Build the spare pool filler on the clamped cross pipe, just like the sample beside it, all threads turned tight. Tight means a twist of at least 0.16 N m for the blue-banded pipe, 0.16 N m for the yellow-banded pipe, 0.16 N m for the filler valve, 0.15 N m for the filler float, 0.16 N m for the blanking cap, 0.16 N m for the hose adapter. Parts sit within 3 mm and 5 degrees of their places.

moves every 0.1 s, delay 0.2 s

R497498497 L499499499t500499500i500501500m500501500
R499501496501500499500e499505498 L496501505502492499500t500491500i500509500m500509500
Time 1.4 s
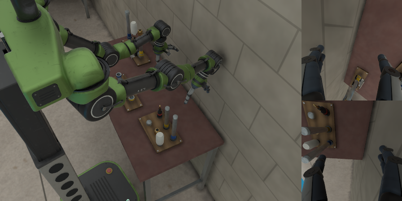C551 R559779484500600500582500557126t500425646i512574647m488574647e514692438 L522778562539588527428548450126t500575645i512426647m488426647e441723505

R501507494502501497500e497517493 L492504514505481496500t500488500i500512500m500512500
R505516490503502495500e491530486 L485508523507465493500t500489500i500511500m500511500
R508523486505502492500e489539481 L476511530509451491500t500489500i500511500m500511500
R509527483506503491500e486543476 L469513531508441489500t500489500i500511500m500511500
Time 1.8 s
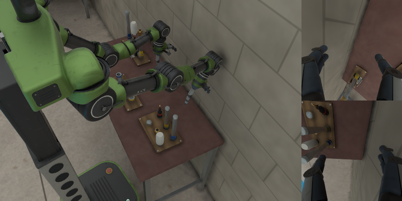C551 R560781483502600501583498556126t500425646i512574647m488574647e513697436 L520780566537585537439552441110t500564646i512437647m488437647e439725505

R509529480507503489500 L463514528507437487500t500489500i500511500m500511500
R508528477507503488500 L459516521504435485500t500489500i500511500m500511500
R506527474507503488500 L457517513502435484500t500489500i500511500m500511500
R503524470507504487500 L457519504499435483500t500489500i500511500m500511500
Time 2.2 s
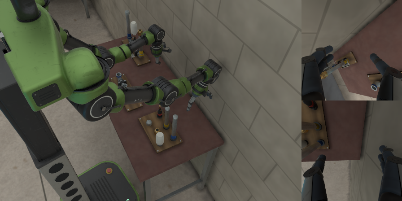C551 R563790478513599508583485553126t500425646i512574647m488574647e507713427 L509784576513578561494562422085t500552646i512450647m488450647e433730503

R500521467507504487500 L459520496496435482500t500489500i500511500m500511500
R496516465507504487500 L463522489493436480500t500489500i500512500m500512500
R493511464507504487500 L468523482491436479500t500497500i500503500m500503500
R490506463506504487500 L474524477488437478500t500486497i500511498m500511498
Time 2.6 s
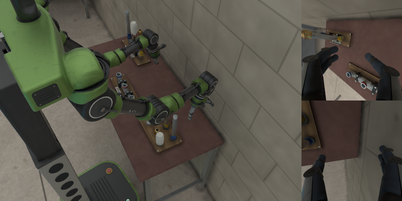C551 R565798467529594516582467547126t500425646i512574647m488574647e497728415 L494792576482581555565552445056t500537646i512464647m488464647e426735500

R487501462506504487500 L480523472486438477500t500497499i500502499m500502499
R486497463506504488500 L488522470483440475500t500486497i500511498m500511498
R484493464505504488500 L495520467481441474500t500500501i500501501m500501501
R484491468505503490500 L502515470481447474500t500502501i500500501m500500501
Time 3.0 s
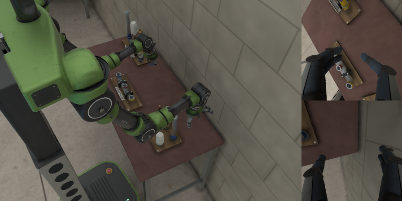C551 R562799457541589520579455541126t500425646i512574647m488574647e483740402 L488799568475592530595530489043t500530644i512469646m488469646e419739496

R486491473504502491500 L506511474483454477500i500497501m500497501
R490493481 L506506481487468483500
R494496489501501497500 L505503489492481490500
hold
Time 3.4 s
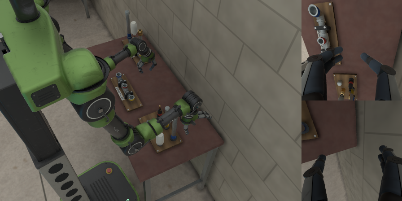C551 R557796448550583523575445537126t500425646i512574647m488574647e472745392 L489803559492600501592507538044t500531645i512470647m488470647e414742493

hold
hold
R499499500
hold
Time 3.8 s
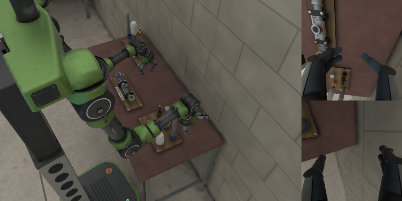C551 R557796447551583523575444536126t500425646i512574647m488574647e470745392 L490804558496600498590505544045t500532645i512469647m488469647e413742492

hold
R499498499 L498499499
R499498499 L498498498
hold
hold
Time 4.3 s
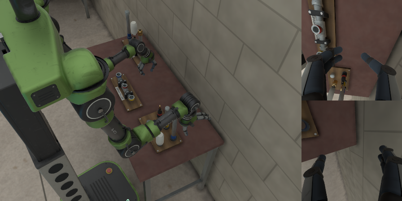C551 R557795447551583523575444536126t500425646i512574647m488574647e470745392 L490803557496600498590505544045t500532645i512469647m488469647e413742492

hold
hold
B498496498
B492487492
B483475485
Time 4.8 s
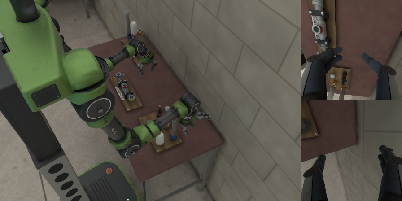C551 R557795447551583523575444536126t500425646i512574647m488574647e470745391 L490803557496600498590505544045t500532645i512469647m488469647e413742491

L499497495 B475463478
R499499492 B470454473
B467449470
B467449470
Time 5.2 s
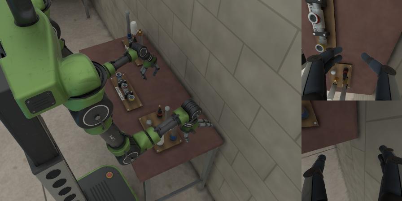C551 R559795427552583520576444533126t500425646i512574647m488574647e469745370 L497804540496600497592505540045t500532645i512469647m488469647e417742474

B469453472
B473459475
B480469481
L503501499 B488481488
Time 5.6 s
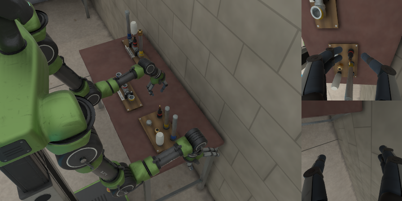C551 R558795388554583516579444526126t500425646i512574647m488574647e466745342 L507803506496600498595505532045t500532645i512469647m488469647e423742449

hold
hold
hold
hold
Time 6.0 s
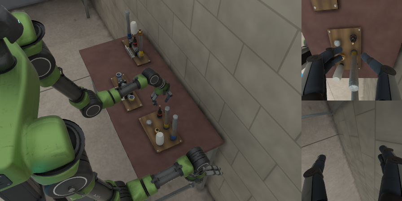C551 R559795374554583514580444524126t500425646i512574647m488574647e465745335 L511803494495600499596505529045t500532645i512469647m488469647e424742443

hold
hold
hold
hold
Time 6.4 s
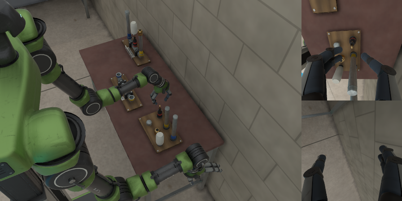C551 R559795376554583514580444524126t500425646i512574647m488574647e465745335 L510803496495600498596505529045t500532645i512469647m488469647e424742443

hold
hold
hold
hold
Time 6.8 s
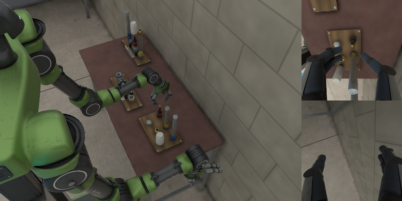C551 R559795376554583514579444524126t500425646i512574647m488574647e465745335 L510803496495600498596505529045t500532645i512469647m488469647e424742443

hold
L499503500
L499507501
L498511502
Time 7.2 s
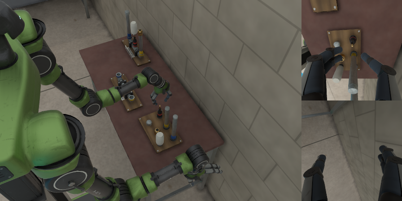C551 R559795376554583514579444524126t500425646i512574647m488574647e465745335 L510803495495600498596505529045t500532645i512469647m488469647e424742443

L498515502
L498523501
L498532501
L499540500
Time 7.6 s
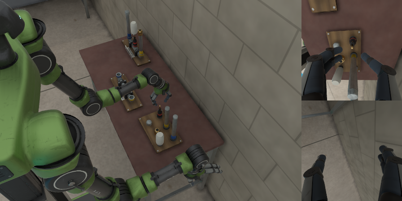C551 R559795376554583514579444524126t500425646i512574647m488574647e465745335 L510808497495600498596505529045t500532645i512469647m488469647e425742444

L499545500501499499500
L499546499
L499545499
L500535498
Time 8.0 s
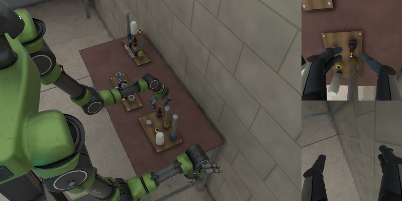C551 R559795376554583514579444524126t500425646i512574647m488574647e465745335 L510822497496600499595505529045t500532645i512469647m488469647e427741446

L499525499
L499513499
hold
hold
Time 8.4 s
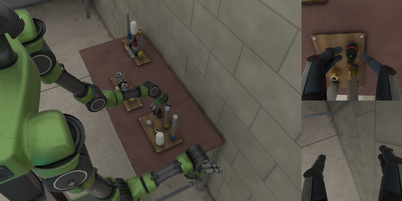C551 R559795376554583514579444524126t500425646i512574647m488574647e465745335 L510831497496600499595504530045t500532645i512469647m488469647e430739448

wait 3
L500499498
L501500498
hold
hold
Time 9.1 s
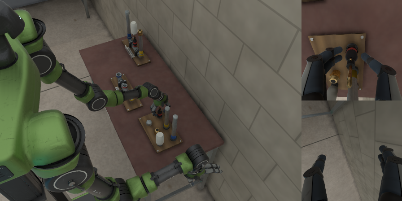C551 R559795376554583514579444524126t500425646i512574647m488574647e465745335 L510832497496600499595504530045t500532645i512469647m488469647e431739448

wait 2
Lt500495500i500505500m500505500
hold
Li500505500m500505500
Lt500495500i500505500m500505500
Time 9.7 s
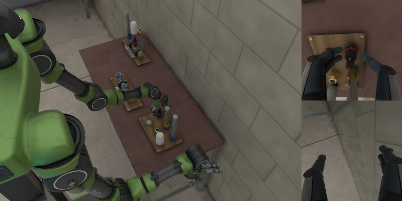C551 R559795376554583514579444524126t500425646i512574647m488574647e465745335 L510833497496600499595504530041t500530645i512471647m488471647e431738448

Lt500495500i500505500m500505500
Li500505500m500505500
Lt500495500i500505500m500505500
Lt500495500i500505500m500505500
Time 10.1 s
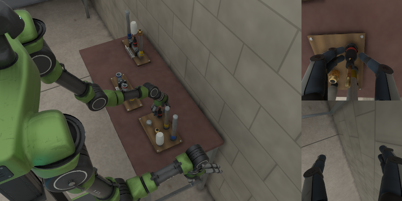C551 R559795376554583514579444524126t500425646i512574647m488574647e465745335 L510833497496600499595504530029t500524645i512477647m488477647e431738448

Li500505500m500505500
Lt500501500i500501500m500505500
Lt500501500m500505500
Lt500490497i500507498m500506498
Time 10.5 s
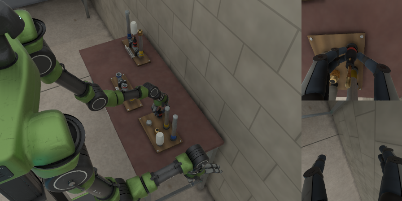C551 R559795376554583514579444524126t500425646i512574647m488574647e465745335 L510833497496600499595504530022t500520646i512481647m488482647e431738448

Lt500480492i500514495m500511495
Lt500480492i500514495m500511495
L499494499i500515495m500513495
L498484500500499500500
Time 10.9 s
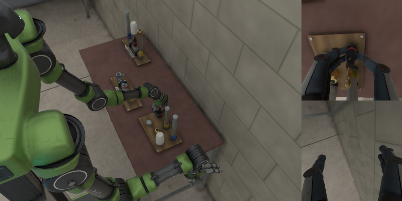C551 R559795376554583514579444524126t500425646i512574647m488574647e465745335 L510833497496600499595504530018t500518645i512482647m488484646e431738448

L491474507500496500500i500516494
L479467518500492500500t500482493m500514495
L465466531500488500500
L453471542500484500500t500480491i500518493m500516494
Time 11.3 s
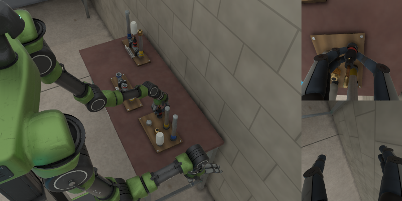C551 R559795376554583514580444524126t500425646i512574647m488574647e465745335 L508826499496600499594504533018t500518645i512482647m488484646e427740446

L445476550500482500500t500477490i500520492m500518493
L442480554500480500500t500477489i500521491m500519492
L441482554500480500500
L441483555500479501500
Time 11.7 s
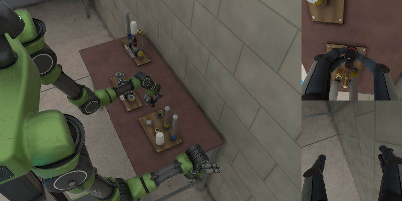C551 R559795376554583514579444524126t500425646i512574647m488574647e465745335 L494819512497600498588504547017t500517644i512482647m488484646e418743446

L440484555500479501500
L439486555500479501500
L440489554500480501500
L441493553500481501500
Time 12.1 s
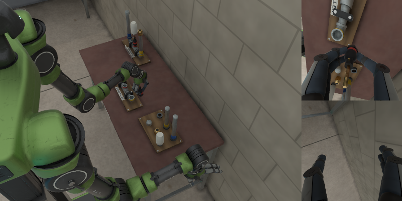C551 R559795376554583514579444524126t500425646i512574647m488574647e465745335 L475814530497600496575504566017t500517644i512482646m488484646e414743451

L449499546501484501500
L461506535501487500500
L475508522501492500500
L487506510
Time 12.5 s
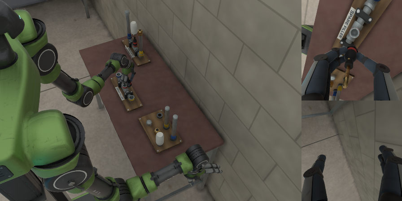C551 R559795376554583514579444524126t500425646i512574647m488574647e465745335 L457812546498600496560505580017t500517644i512482646m488484646e411741458

hold
hold
hold
hold
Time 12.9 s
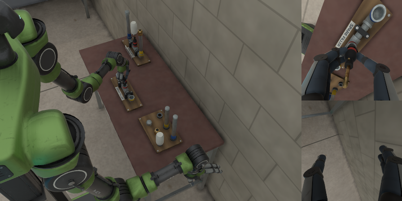C551 R559795376554583514579444524126t500425646i512574647m488574647e465745335 L452814551498600496555504583017t500517644i512482646m488484646e411740459

L500501499499499501500
L501503499498499501500
L501505499497499502500
L500507499
L500507499
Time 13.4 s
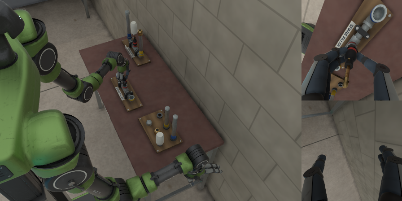C551 R559795376554583514579444524126t500425646i512574647m488574647e465745335 L453815551497600494555507584017t500517644i512482646m488484646e412740461

L500507499
L500507499
L500507498
L499506499
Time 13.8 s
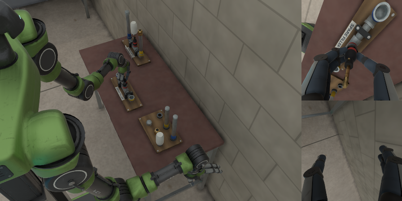C551 R559795376554583514579444524126t500425646i512574647m488574647e465745335 L453818551496600493554508584017t500517644i512482646m488484646e413739462

L499504499500502500500
L500502499500514500500
L500502498500529500500t500478491i500522491
L500502498500547500500
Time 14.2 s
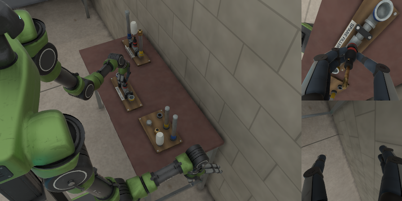C551 R559795376554583514579444524126t500425646i512574647m488574647e465745335 L453819550496600493557508582017t500517644i512482646m488484646e413738463

L499502497500560500500
L499502497499569502500
L499502498499574503500
L499502498500577505500
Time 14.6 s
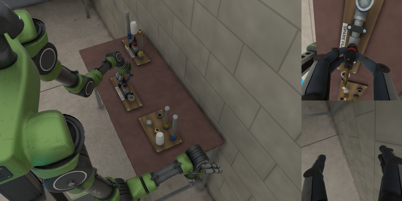C551 R559795376554583514579444524126t500425646i512574647m488574647e465745335 L453819550491600496592510538017t500517644i512482646m488484646e413736468

L499502498501577506500
L499502498503577506500
L498501499503577506500
L498501500503577504500
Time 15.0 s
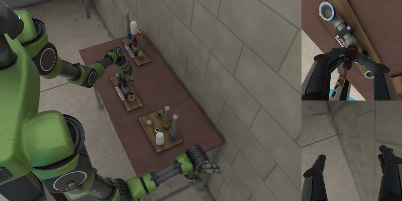C551 R559795375554583514579444524126t500425646i512574647m488574647e465745335 L453820549486599508589516457017t500517644i512482647m488484646e417729478

L498501500502577502500
L497501501501577501500
L498501502501577501500
L498501502501577501500
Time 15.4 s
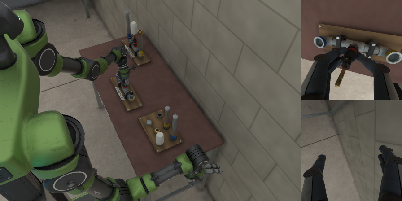C551 R559795376554583514579444524126t500425646i512574647m488574647e465745335 L452820549497598519517520403017t500517644i512482647m488484646e421724483

L499501502501577501500t500477490i500521492
L499501502501577500500
L500501503501577500500
L500501502501577500500
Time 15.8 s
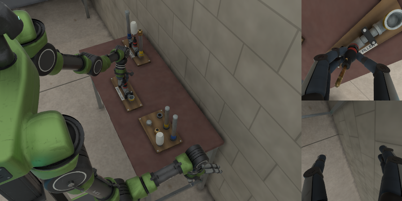C551 R558795376554583514579444524126t500425646i512574647m488574647e465745335 L451820549511598516448520417017t500517644i512481647m488484646e424720486

L501500502502578500500
L502500502502578500500
L502500501501577500500
L503500501501577500500
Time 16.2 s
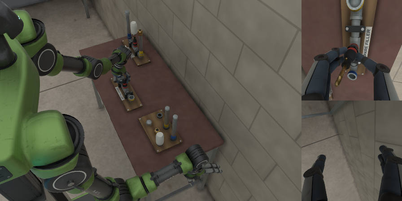C551 R558795376554583514579444524126t500425646i512574647m488574647e465745335 L451820550520598500402520495017t500517644i512481647m488484647e423725481

L503500500501577500500
L503500499501577499500
L503500498501577499500
L503500498501577499500
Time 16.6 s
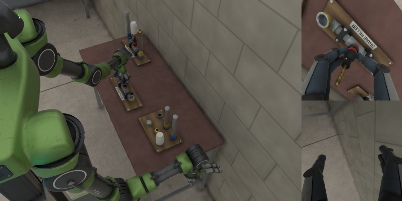C551 R559795376554583514579444524126t500425646i512574647m488574647e465745335 L452820551515598487424520562017t500517644i512481647m488484647e421730475

L502500497501576499500
L502500497501569499500
L501500497501558499500
L500500497501539500500
